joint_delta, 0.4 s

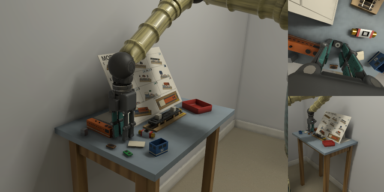R joints 107 26 51 111 -84 -57 0, 654 -46 25, -1 -1 -100, -98 21 1, 31. Torso joints 671. Camera 268 616 395, 40 -86 -30, -90 -43 1

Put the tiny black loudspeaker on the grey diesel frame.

R500500500500499501501485
